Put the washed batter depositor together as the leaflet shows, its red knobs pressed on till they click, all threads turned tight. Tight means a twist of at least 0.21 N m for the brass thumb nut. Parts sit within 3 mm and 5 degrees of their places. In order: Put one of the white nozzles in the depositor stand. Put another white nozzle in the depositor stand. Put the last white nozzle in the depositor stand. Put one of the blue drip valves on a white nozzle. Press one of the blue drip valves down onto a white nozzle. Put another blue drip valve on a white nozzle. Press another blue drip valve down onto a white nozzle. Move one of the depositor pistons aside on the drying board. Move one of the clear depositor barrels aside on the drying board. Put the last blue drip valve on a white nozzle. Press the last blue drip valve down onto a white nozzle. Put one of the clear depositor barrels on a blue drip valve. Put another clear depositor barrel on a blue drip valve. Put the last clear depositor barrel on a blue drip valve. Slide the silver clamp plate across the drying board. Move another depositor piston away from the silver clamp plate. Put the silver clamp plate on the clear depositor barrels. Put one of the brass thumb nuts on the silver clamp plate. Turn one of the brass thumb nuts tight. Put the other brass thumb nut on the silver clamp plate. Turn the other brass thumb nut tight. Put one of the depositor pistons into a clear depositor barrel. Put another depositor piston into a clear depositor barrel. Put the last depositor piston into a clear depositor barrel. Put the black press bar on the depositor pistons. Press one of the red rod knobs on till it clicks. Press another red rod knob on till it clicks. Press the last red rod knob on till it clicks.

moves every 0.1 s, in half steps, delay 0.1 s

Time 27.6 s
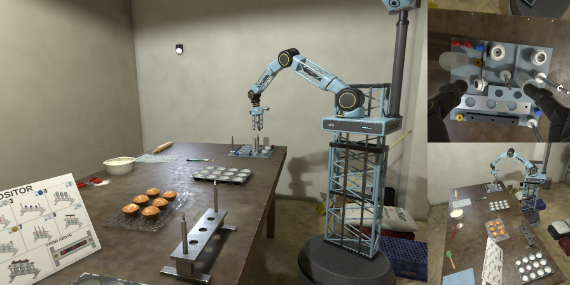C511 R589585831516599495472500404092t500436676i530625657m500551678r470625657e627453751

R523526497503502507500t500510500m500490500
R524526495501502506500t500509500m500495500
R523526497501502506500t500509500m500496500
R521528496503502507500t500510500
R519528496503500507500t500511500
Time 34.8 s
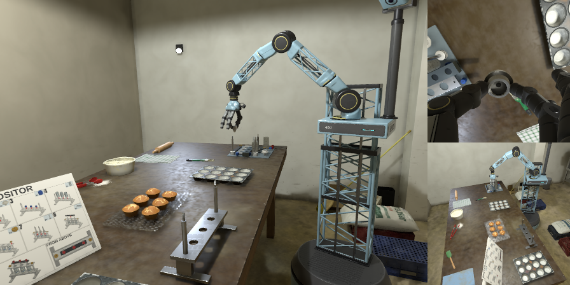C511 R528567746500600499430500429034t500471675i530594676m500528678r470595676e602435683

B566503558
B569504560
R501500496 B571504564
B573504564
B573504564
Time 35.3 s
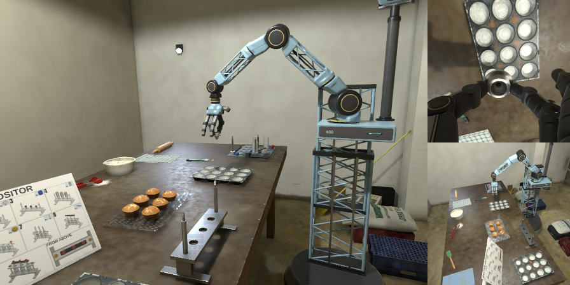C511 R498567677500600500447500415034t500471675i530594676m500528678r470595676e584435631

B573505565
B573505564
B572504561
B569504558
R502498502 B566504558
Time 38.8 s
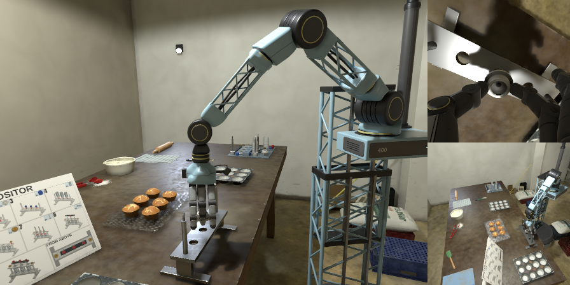C511 R492603475499600495511496401034t500471675i530594676m500528678r470595676e576454489

hold
Rt500522492m500461481r500499500
hold
R500506500
R500518500498500502500
R500526500e493514496
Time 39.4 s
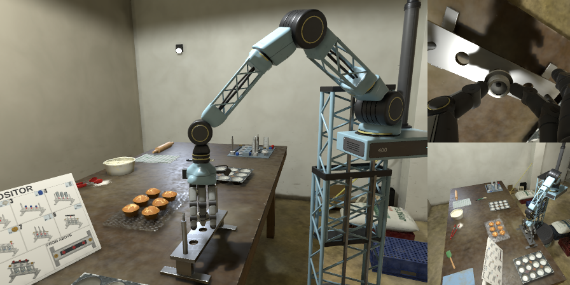C511 R492604475499600495511495401034t500471675i530594676m500528678r470594676e576454489

R500524500
R500522498t500490504i500530481m500523511r500531481
R502522500
R502518500t500490504r500520487
R500508500r500508494
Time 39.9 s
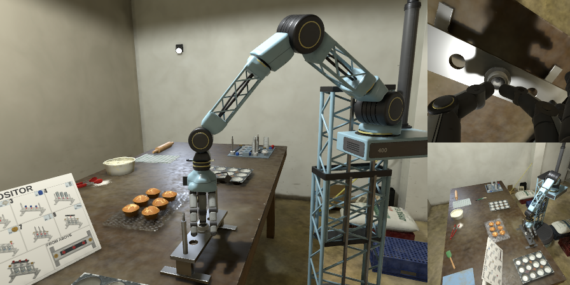C511 R492610475498600494511495401015t500478674i530617663m500516675r470617663e574458488

Rm500506502
R500500500i500501499m500506502
Rm500507502
Rr500502498
Rm500501500
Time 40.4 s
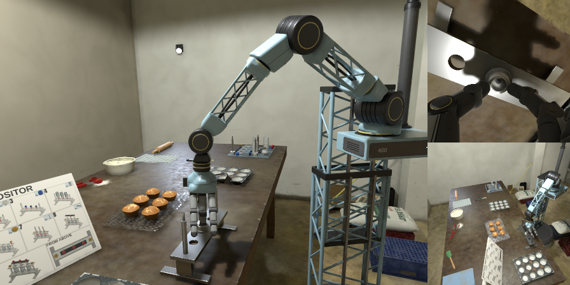C511 R492611475498600494511494401030t500473676i530624657m500526678r470623659e573459488

Rm500498500
R500494500t500497500m500501500
R502478500t500493500m500505500
R502458500t500490500m500509500
R500442500500498500500t500490500m500510500r500503497
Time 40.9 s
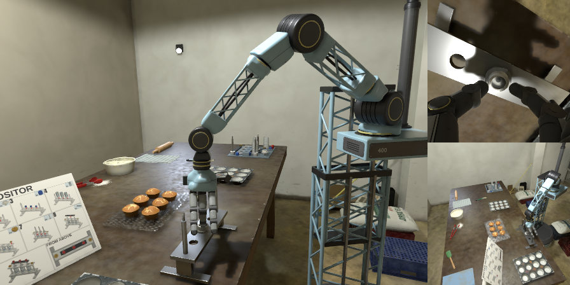C511 R492608475498600494511494401037t500469676i530624657m500529678r470623659e574457488

R498436500500494500500
R497438497502490498500t500496500
R497444497502486498500
R495458497502480498500
R495470497502478498500
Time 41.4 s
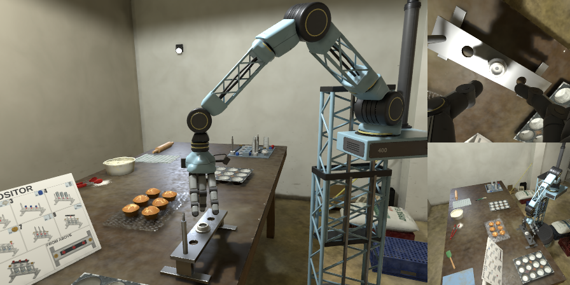C511 R491592474499600495520495402053t500461676i530624657m500538678r470622659e579449490

R495484497502478498500
R493494494502480500500
R495500497500484500500
R496502499500488500500
hold
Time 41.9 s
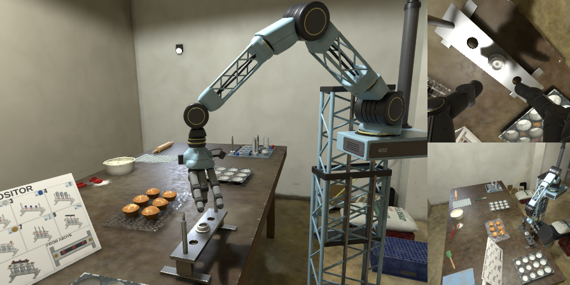C511 R489589473500600496538496407054t500461676i530624657m500538678r470622659e579448492

hold
hold
hold
B500500499
B497500495
B493500489
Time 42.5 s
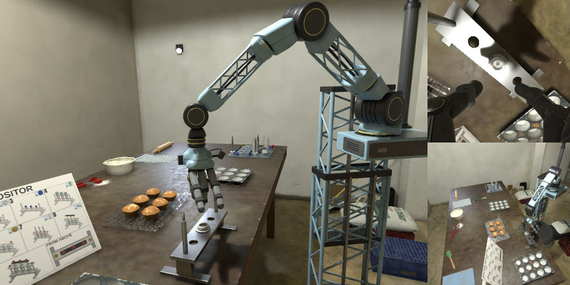C511 R489590474500600496538497408054t500461676i530624657m500538678r470622659e579448492

B489500482
B485500475
R500500502 B481501468
B477501461
R499498506 B473501456
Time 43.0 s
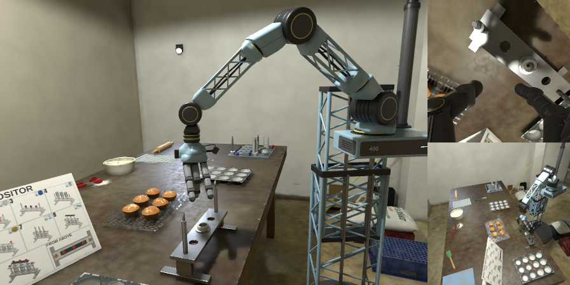C511 R482590499500600497529497404054t500461676i530624657m500538678r470622659e574449506

R502498502 B469501450
R502498502 B467502444
B464502438
B461502434
R502500500 B459503430
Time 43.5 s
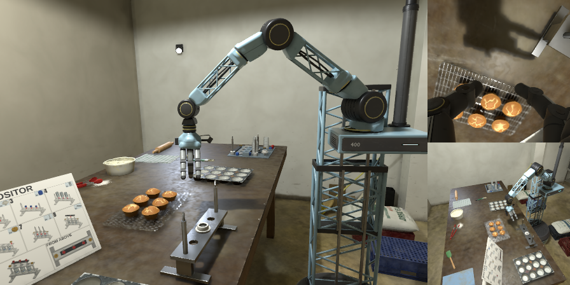C511 R474590556499600496509497400054t500461676i530624657m500538678r470622659e566448542

B457503426
B455503424
B454503423
B454504420
B454504419
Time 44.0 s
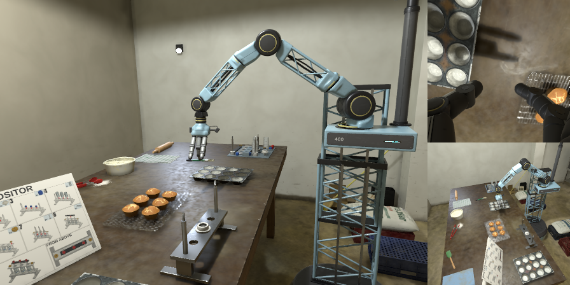C511 R482590633498600497481496402054t500461676i530624657m500538678r470622659e567449594

B453504421
B453504423
B454504423
B456504425
B458503428
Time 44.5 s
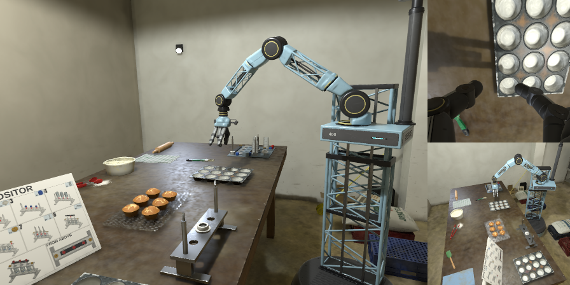C511 R515590709497600497453496412054t500461676i530624657m500538678r470622659e583449646

B460503432
B462503435
B464503439
B467503445
B470502452
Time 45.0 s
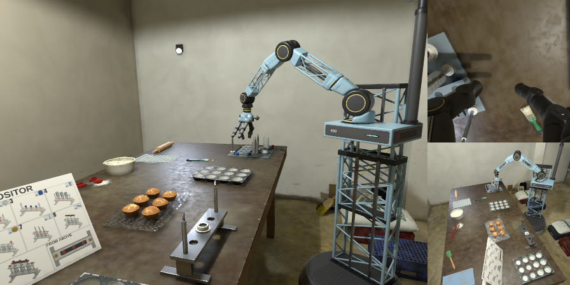C511 R562590767497600498431496428054t500461676i530624657m500538678r470622659e615449692

R498498498 B474502459
R497500495 B478502465
R498500498 B482501471
B486501478
R497498497 B490501484
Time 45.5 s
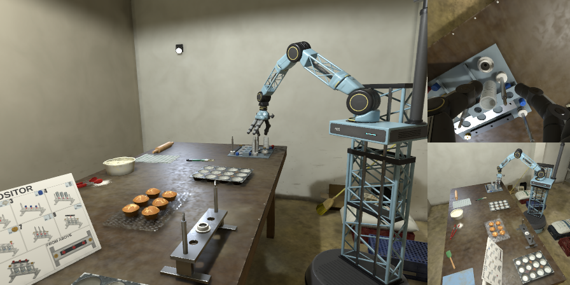C511 R589590788496600499422496437054t500461676i530624657m500538678r470622659e631448707

R497500497 B494501490
R497500497
hold
hold
hold
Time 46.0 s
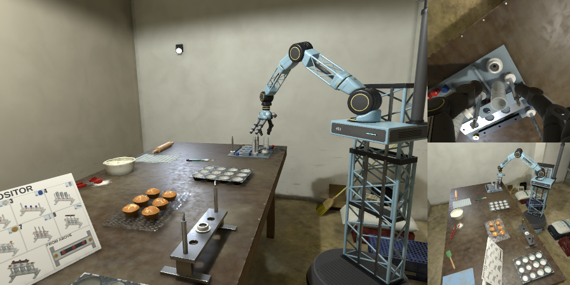C511 R593590791496600499421496439054t500461676i530624657m500538678r470622659e635448710

hold
hold
hold
R500510502500494500500 B500500500
R499524504500488498500
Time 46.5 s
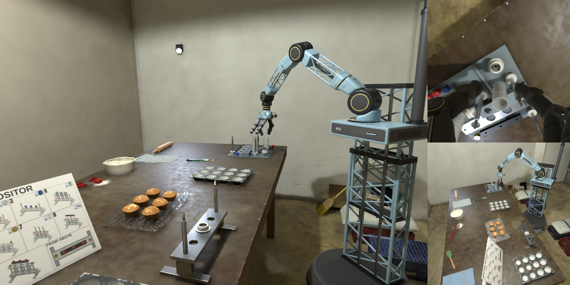C511 R594590792496600499421496439054t500461676i530624657m500538678r470622659e636448710

R499538506500482498500
R497546505500476498500
R496554507500472498500
R496558507502472498500
R498558508502476498500
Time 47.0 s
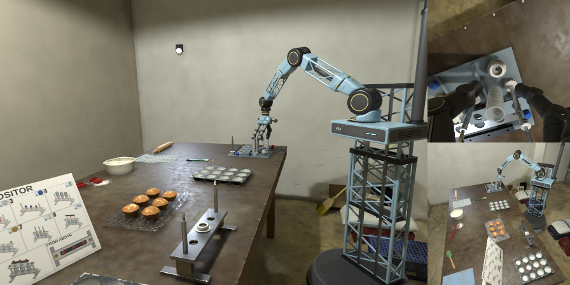C511 R593601793499600498435498424054t500461676i530624657m500538678r470622659e634455715

R499550504500482498500
R498540502
R500530500502498500500
R500516500
hold
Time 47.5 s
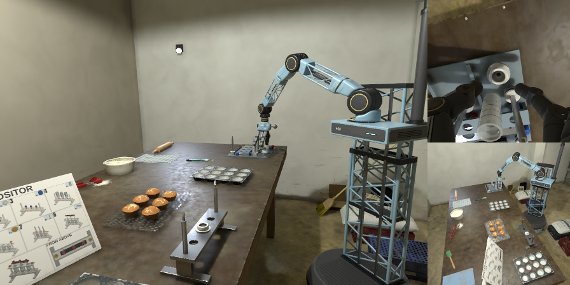C511 R593613794500600499444499417054t500461676i530624657m500538678r470622659e633463720

hold
hold
R502512500
R502528500498498500500
R502540498
R500542500
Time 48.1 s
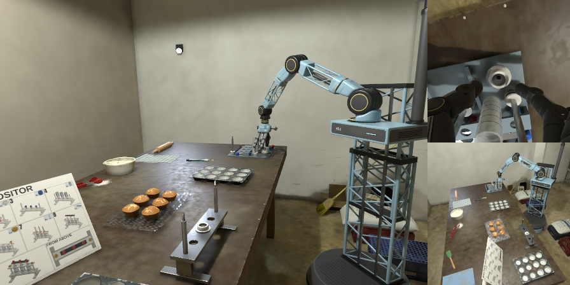C511 R593617794500600498445499417054t500461676i530624657m500538678r470622659e632466721

R500536498
R500526498
R500514500
hold
hold
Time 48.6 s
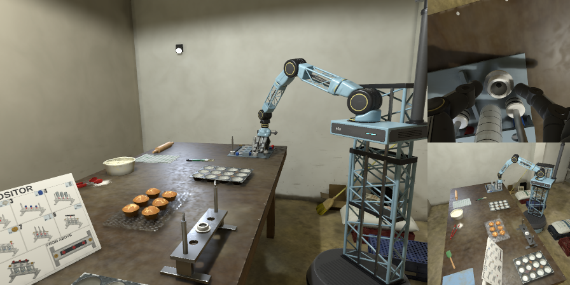C511 R593624794500600499445499417054t500461676i530624657m500538678r470622659e631471724

hold
Rt500504500m500496500r500502498
Rt500507500m500493500
Rt500510500m500490500
Rt500503499m500496499
Rt500507498i500496503m500488497r500501499
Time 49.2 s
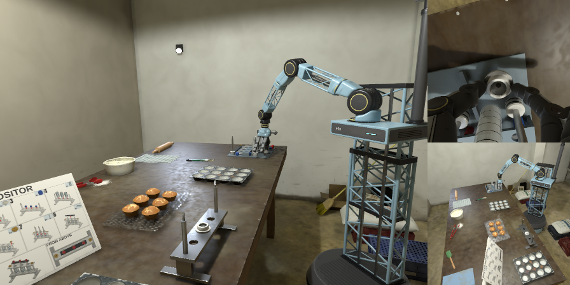C511 R593624794500600499445499417040t500467676i530624657m500531678r470621660e631471724

Rt500506499i500495505m500491498r500499500
R500490500t500506499i500494505m500491498
R502472500t500507499i500494505m500491498r500500499e499482487
R502450498t500508498i500496503m500489497r500502498
R503430497t500508498i500496503m500488497r500503498
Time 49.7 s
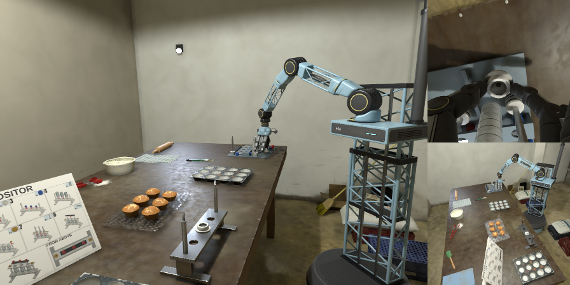C511 R593620794500600498445499417036t500469676i530617663m500528678r470615665e631470723

R506414499t500509498i500497502m500486496
R509402498t500510498i500496502m500485496r500503498
R511398496t500511497i500496502m500484495
R511396494500498500500
R511406496t500512496i500498502m500482494r500499500
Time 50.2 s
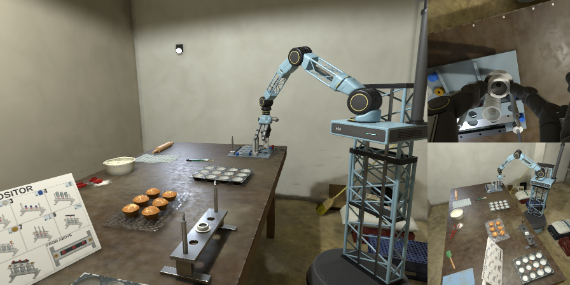C511 R595596793499600499445499417035t500470676i530611667m500528678r470617664e636454716

R509418498t500513496i500498502m500480494r500499501
R507436497i500497502m500479493r500497502
R505452497t500514496i500497502m500478493r500495503e506478483
R504470499498498498500t500515495i500497502m500477492r500498502e501488488
Rm500475491e499496496
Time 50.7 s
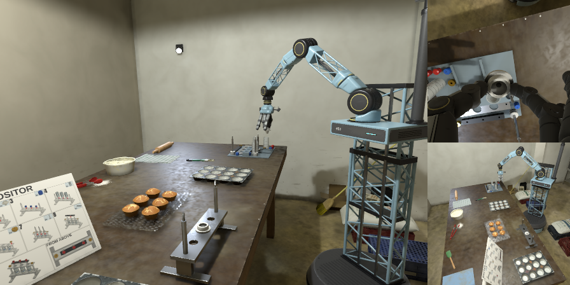C511 R597578792500600499446499416035t500470675i530607670m500528678r470609670e642442709

R498498500t500516495i500497501m500474491r500505497
hold
Rt500518495i500497501m500472490r500501499
Rt500518494i500498501m500471489r500499500
Rt500519494i500498502m500470488r500497502
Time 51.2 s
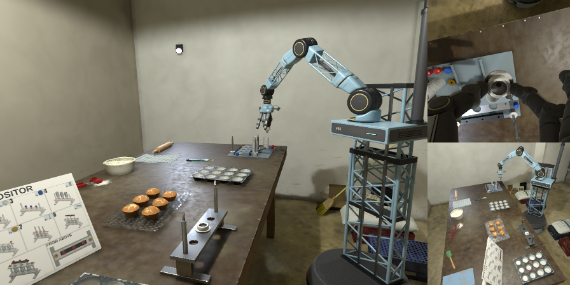C511 R597578792500600499446499416034t500471675i530603671m500528678r470612667e642442709

Rt500519493i500498502m500468487r500495503 B502500504
Rt500520493i500497502r500493504 B506500510
Rt500521493i500497501m500466486 B511500517
Rt500521492i500497501m500465485r500494503 B515500524
R498500498t500522492i500497501m500464485r500494503 B519500531
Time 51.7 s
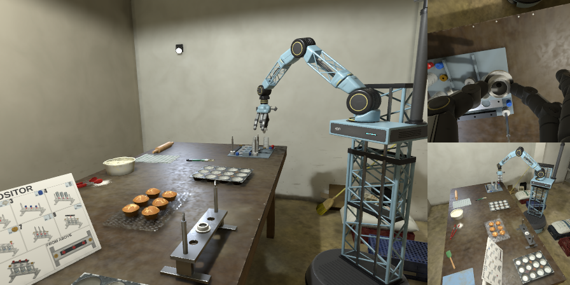C511 R586578785500600498450499413034t500471675i530599674m500528678r470604672e635442703

Rt500523492m500463484r500493503 B523501538
R498498498t500523491i500498501m500462483r500494503 B527501544
R497498495 B531501549
Ri500498501r500497501 B534501554
R498500498 B537502561
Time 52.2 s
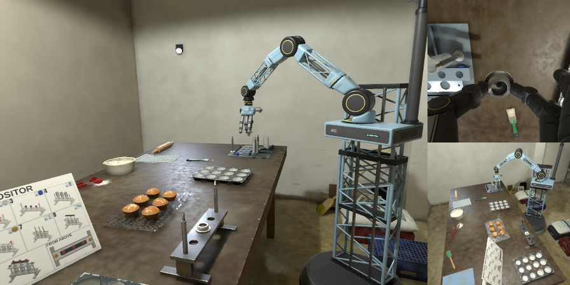C511 R554578757500600498464499407034t500471675i530597675m500528678r470596675e617442687

B539502567
B542503571
B544503574
B546503576
R500498498 B546503577
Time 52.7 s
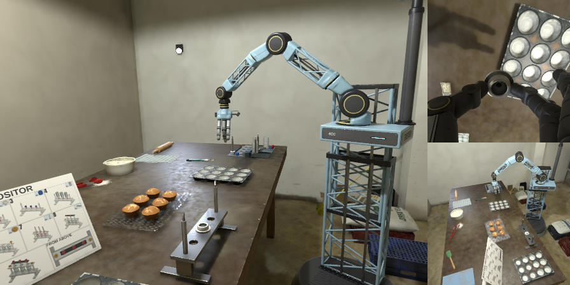C511 R510578700501600499489499401034t500471675i530596676m500528678r470595676e590442650

B547504579
B548504580
B548504579
B547504578
R502498500500500502500 B546504577
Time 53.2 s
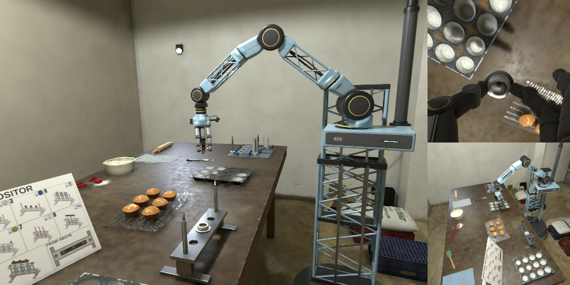C511 R479578615501600499522499402034t500471675i530596676m500528678r470595676e569442588

B545504574
B544503571
R502500500 B541503568
B539503565
B536503561
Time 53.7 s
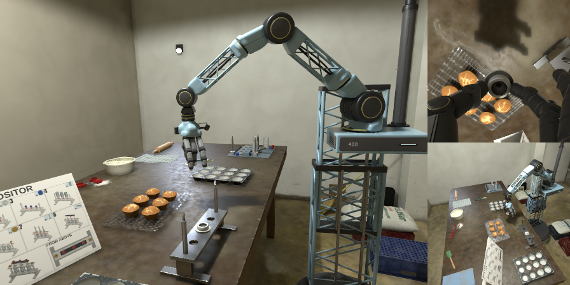C511 R474578548501600499545499411034t500471675i530596676m500528678r470595676e568442549

B533503554
R502498502 B529502547
B526502539
B522502534
R500500500 B518501528
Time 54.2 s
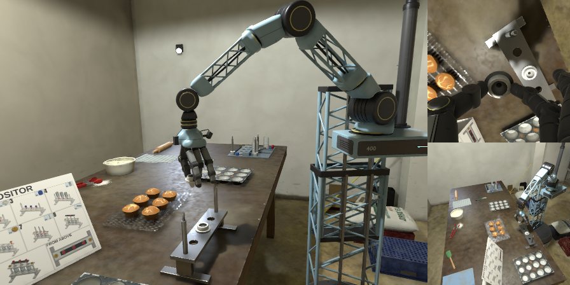C511 R482578496501600499561499421034t500471675i530596676m500528678r470595676e575442513

R500500502 B513501520
B509501514
R499498506 B505501509
hold
hold
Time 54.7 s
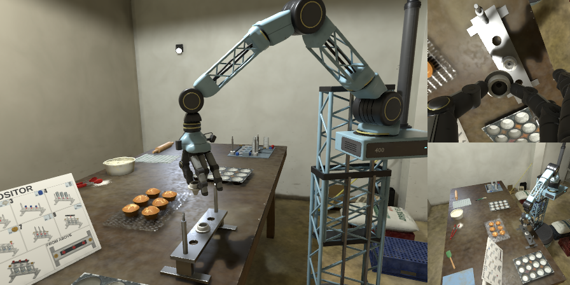C511 R486578481501600499565499424034t500471675i530596676m500528678r470595676e579442500

hold
hold
hold
hold
hold
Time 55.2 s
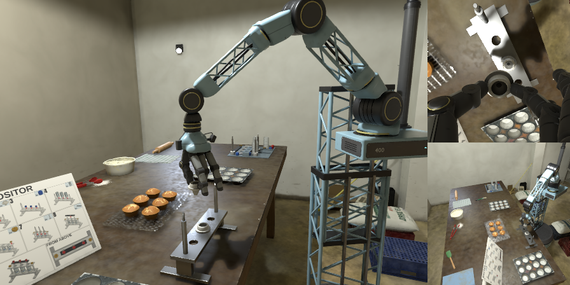C511 R486578481501600499566499425034t500471675i530596676m500528678r470595676e579442500

R509512508 B500500500
R515528517
R523542527
R529552535
R534562540
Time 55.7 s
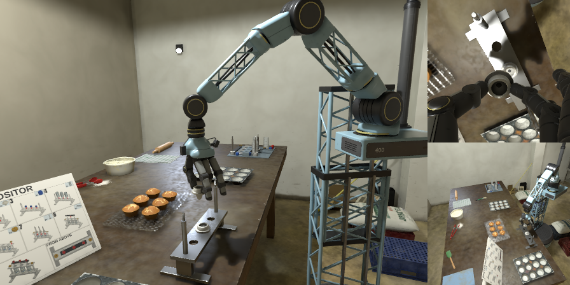C511 R489584485501600499566499425034t500471675i530596676m500528678r470595676e578442501

R536566540
R531562535500498500500
R524554530
R515542517
R509530508
